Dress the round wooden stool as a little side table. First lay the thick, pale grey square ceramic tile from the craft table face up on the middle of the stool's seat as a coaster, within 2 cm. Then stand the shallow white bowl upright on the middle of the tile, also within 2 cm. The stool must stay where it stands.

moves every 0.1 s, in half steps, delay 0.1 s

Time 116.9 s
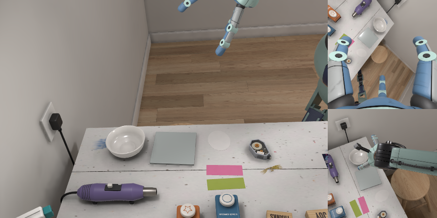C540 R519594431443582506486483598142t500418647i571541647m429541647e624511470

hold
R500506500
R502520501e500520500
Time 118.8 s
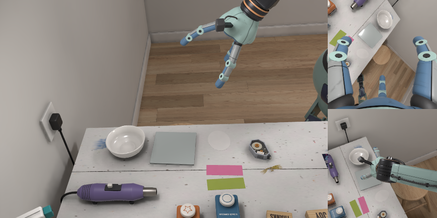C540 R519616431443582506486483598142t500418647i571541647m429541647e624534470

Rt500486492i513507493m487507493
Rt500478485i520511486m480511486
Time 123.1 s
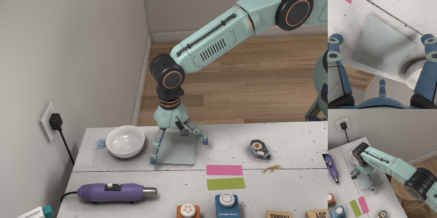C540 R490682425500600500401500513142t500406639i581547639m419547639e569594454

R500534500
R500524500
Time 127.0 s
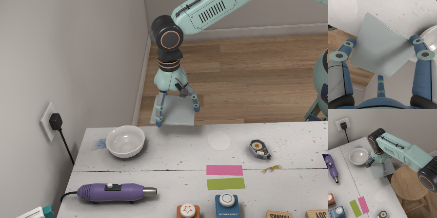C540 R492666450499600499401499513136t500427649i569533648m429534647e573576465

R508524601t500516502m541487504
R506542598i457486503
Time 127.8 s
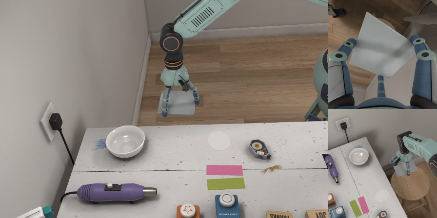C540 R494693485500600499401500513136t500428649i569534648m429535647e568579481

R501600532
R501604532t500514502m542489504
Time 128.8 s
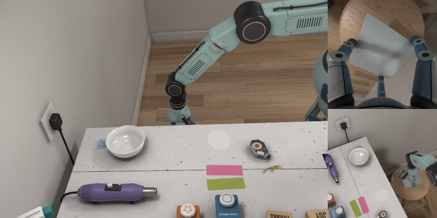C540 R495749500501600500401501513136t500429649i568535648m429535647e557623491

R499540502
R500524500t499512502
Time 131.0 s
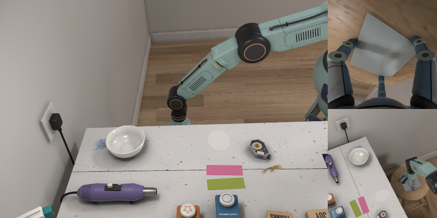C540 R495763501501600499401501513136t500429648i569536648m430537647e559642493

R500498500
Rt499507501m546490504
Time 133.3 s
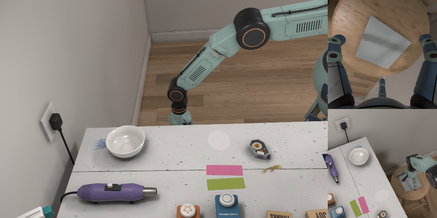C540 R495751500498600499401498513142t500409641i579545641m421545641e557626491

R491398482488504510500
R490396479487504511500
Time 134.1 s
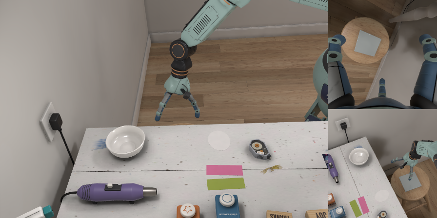C540 R490705490477596481404482523142t500409641i579545641m421545641e565583490

R484402467482506518500
R480406460482506518500
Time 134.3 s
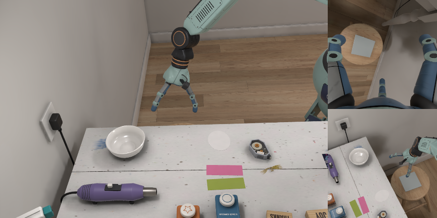C540 R488693487470592475407478528142t500409641i579545641m421545641e569576489

R476410451482508518500
R470420441482506518500
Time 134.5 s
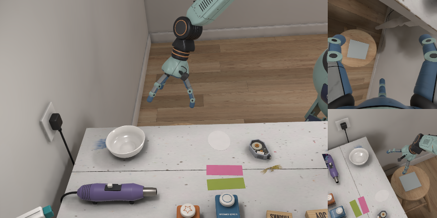C540 R485682482463588470409473532142t500409641i579545641m421545641e573569488

R464430430482506518500
R461442423483506516500
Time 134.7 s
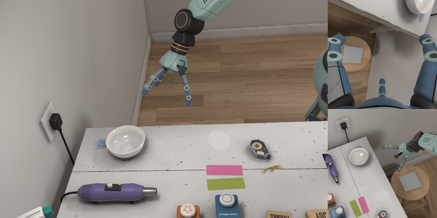C540 R482673476456583465412469537142t500409641i579545641m421545641e576566486

R457456417483506516500
R452466410485506517500
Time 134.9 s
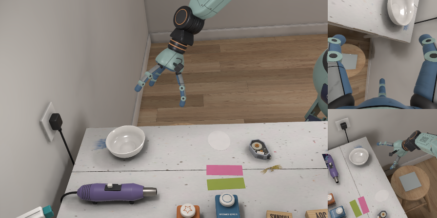C540 R477666467451578462415467541142t500409641i579545641m421545641e577564483

R450478406485506515500
R450488406486506513500
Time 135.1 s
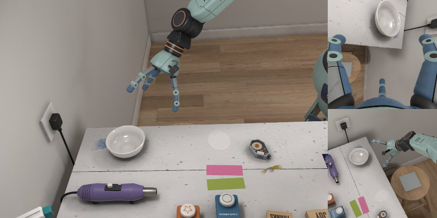C540 R472662457445573459418464545142t500409641i579545641m421545641e577565480

R452498410489504512500
R456500416490504511500
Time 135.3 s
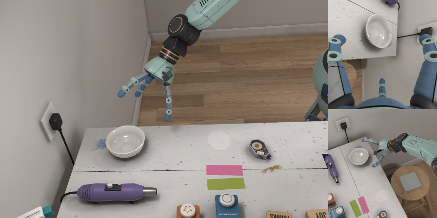C540 R466661447441568456421463549142t500409641i579545641m421545641e575568476

R463500429491504509500
R469500443495502506500
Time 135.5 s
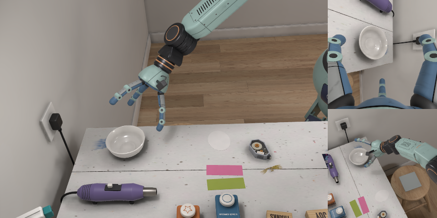C540 R461660438438564455423462551142t500409641i579545641m421545641e573572472

R476502463
R487502477
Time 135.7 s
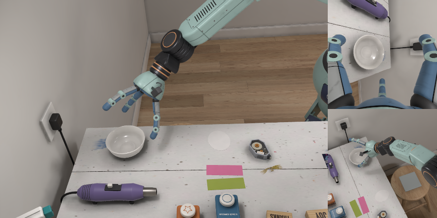C540 R458660431436562454424461553142t500409641i579545641m421545641e572576470

R493500487
hold
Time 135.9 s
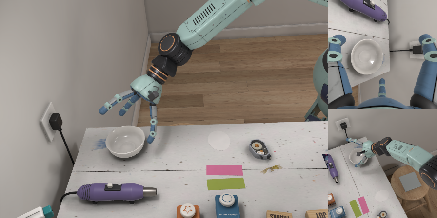C540 R456661428436562454424461553142t500409641i579545641m421545641e571578468

R498500499
hold
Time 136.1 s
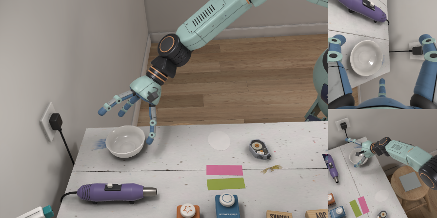C540 R456661427436562454425461553142t500409641i579545641m421545641e571578468

hold
R495508497
R489520494
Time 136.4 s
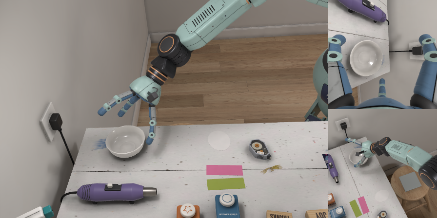C540 R456661427436561454425461553142t500409641i579545641m421545641e571578468

R486532493
R482538491
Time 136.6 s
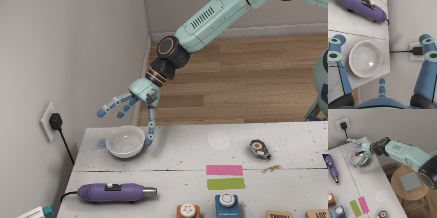C540 R454663427436561454425461553142t500409641i579545641m421545641e570581468

R481538488
R481536488
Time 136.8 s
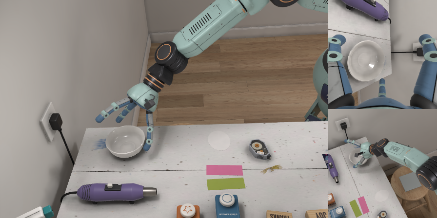C540 R453667426436562454424461553142t500409641i579545641m421545641e568585467

R486528493
R490518497
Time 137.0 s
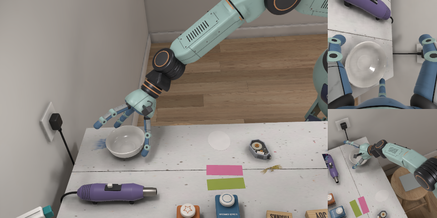C540 R451671425436562454424461553142t500409641i579545641m421545641e566590467

R495508497
R498502499
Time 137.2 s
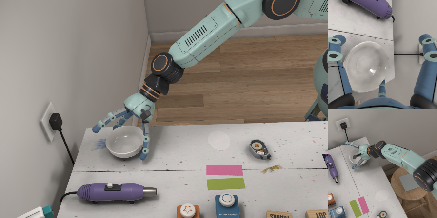C540 R449673424436562454424461553142t500409641i579545641m421545641e565592467

hold
hold
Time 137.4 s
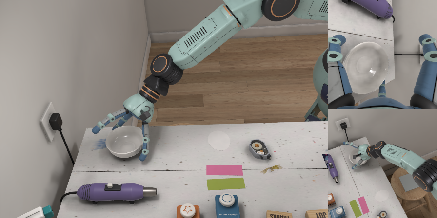C540 R449674424436562454425461553142t500409641i579545641m421545641e565593466

R500500500t500505504i495498504m506497504
Rt500511505i490495505m511494505
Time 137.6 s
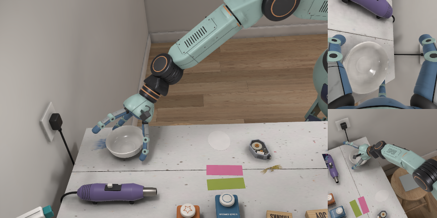C540 R449673424436561454425461553142t500409641i579545641m421545641e565593466

Rt500511505i489494505m511494505
Rt500508502i489494502m509495502
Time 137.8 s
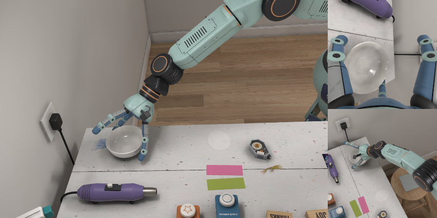C540 R449673424436561454425461553142t500414644i575543644m426543644e565593466

Rt500504501i488493501m495503498
Rt500503500i490494500
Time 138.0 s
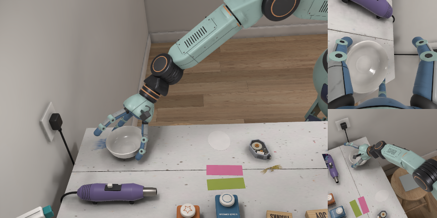C540 R449673424436561454425461553141t500421647i567539647m432539646e565593466

Rt500505500i490494500
Rt500510500i490494500
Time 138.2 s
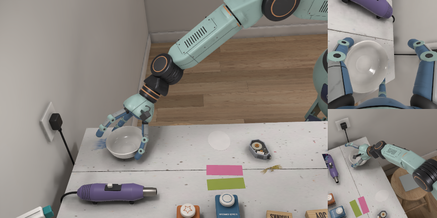C540 R449673424436561454425461553137t500423647i560534647m427542645e565593466

Rt500510500i490494500
Rt500495500i490494500
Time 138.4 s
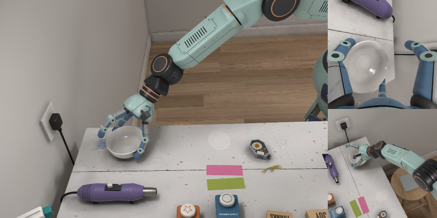C540 R449673424436561454425461553131t500428647i554531647m425543644e565593466

Ri490494500
Ri490494500
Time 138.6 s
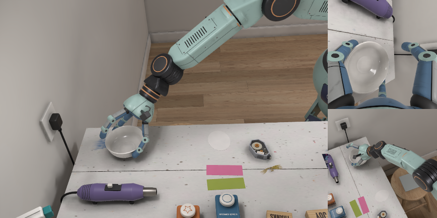C540 R449673424436561454425461553125t500431647i548527647m425543644e565593466

Ri490494500
Rt500506501i497499500m504498502
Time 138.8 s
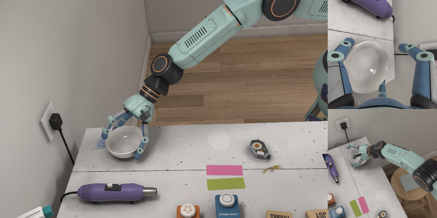C540 R449673424436561454425461553125t500424647i542524647m425543644e565593466

Rt500517502i488494498m516491507
Rt500513500i496498500m508495503
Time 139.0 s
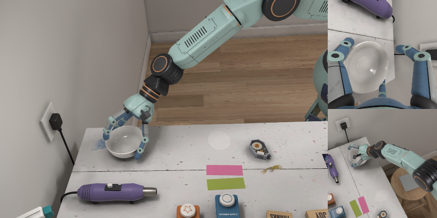C540 R449673424436561454425461553120t500425647i537521647m425543644e565593466

Rt500504500i495497499m503497502
Rt500513501i485491496m516487506
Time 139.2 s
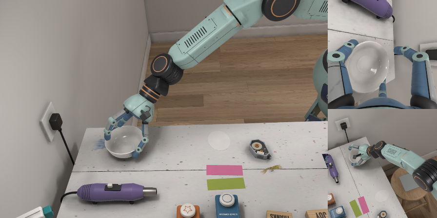C540 R449674424436561454425461553107t500433648i532519646m431542646e565593466

Rt500525500i474485488m533478506
Rt500529500i474485487m538475506
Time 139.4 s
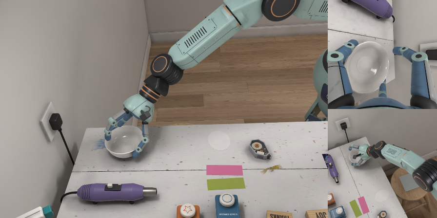C540 R449674424436561454425461553105t500432647i528516645m431542646e565593466

Ri485491492m532473505
Rt500526499i496498499m526468504
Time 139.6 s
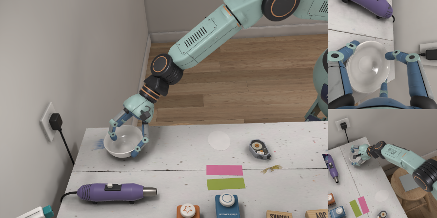C540 R449674424436561454425461553084t500437647i509506637m440545647e565593466

Ri502501503m522465505
hold
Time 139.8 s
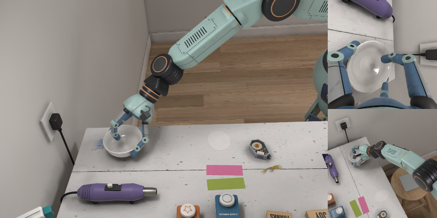C540 R449674424436561454425461553080t500437647i504503634m441546647e565593466

Ri501500501m522464504
R500496500
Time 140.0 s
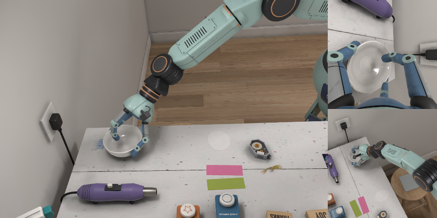C540 R449674424436561454425461553081t500437646i506504637m440546647e565593466

R502486501m522464504
R504472505
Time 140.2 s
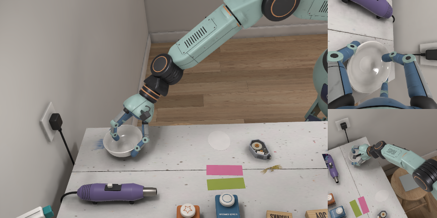C540 R449673424436561454425461553082t500437646i506503637m439545647e565593466

R508456515
R517450529t501525500m522464505
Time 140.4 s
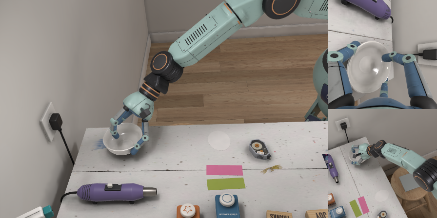C540 R449670424436561454425461553082t500437646i506503637m438545647e566590467

R530458551
R539470572
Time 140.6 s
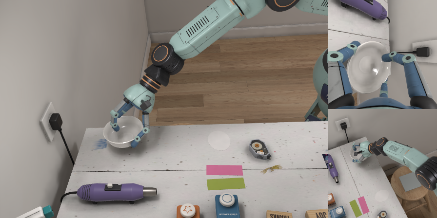C540 R451665427436561454425461553082t500437646i506503637m437544646e567585468

R546486585500502500500
R550498589500504500500
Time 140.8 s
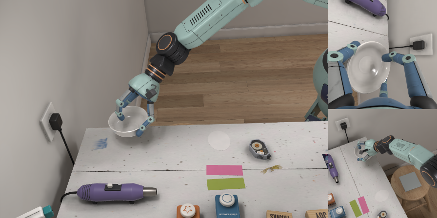C540 R455661435436561454425461553082t500437646i506503637m436544646e570578472

R552504590501504498500t501526500m522465504
R551508592501504498500
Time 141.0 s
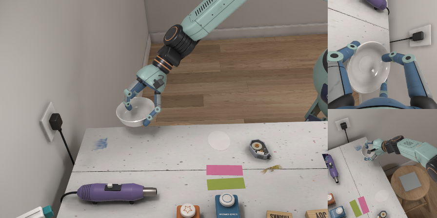C540 R461661445435561455426460554082t500437646i506503637m436544646e573572475

R549518588
R548530586501504498500
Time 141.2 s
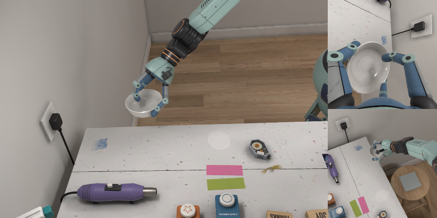C540 R466662455434561456427460556083t500437647i506503637m435543646e575567479

R547546583501506498500
R542558576500504500500
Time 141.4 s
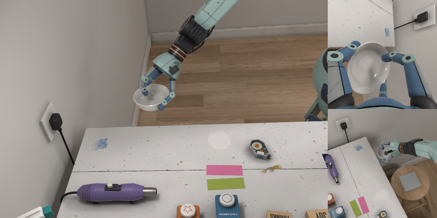C540 R472665465433561457428461557083t500437647i506503637m434543646e576566483

R536568566500504500500t501526500m523466505
R532576560500506500500
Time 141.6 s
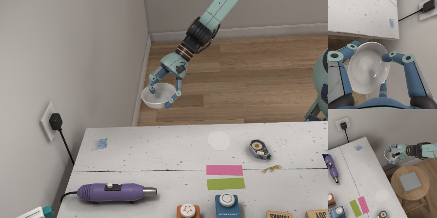C540 R477671474433561458429460558083t500437647i506503637m434542646e575567487

R529588553501506498500
R524592544501506498500
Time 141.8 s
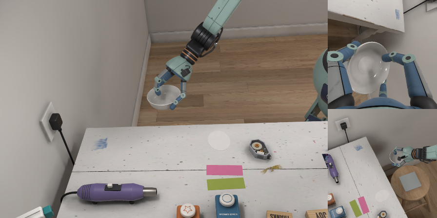C540 R480679480432561460430460559083t500437647i506503637m434542646e573570490

R521594538500506500500
R519594533500506500500
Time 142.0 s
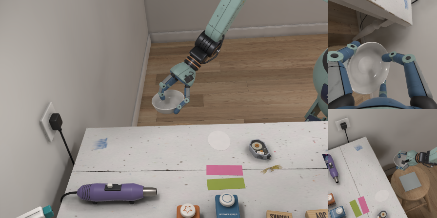C540 R483690485431561461431461561083t500437647i506503637m433542646e569576493

R519598533
R517598532500504500500
